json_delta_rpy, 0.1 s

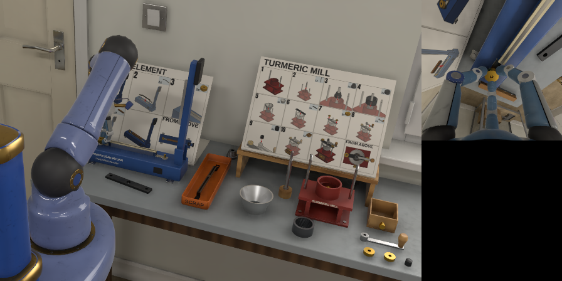R 571 179 72, 0 0 -100, -100 -7 0, 20, tips 0 -18 146, 16 8 146, -16 10 147. Base. Camera -833 -613 947, 84 25 -47, 33 -94 9

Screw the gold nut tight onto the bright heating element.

{"arm": {"rotation": {"roll": 0.0, "pitch": 0.0, "yaw": -11.7}, "grip": 0.04, "index": {"index_x": -0.5, "index_y": 1.1, "index_z": 0.4}}}
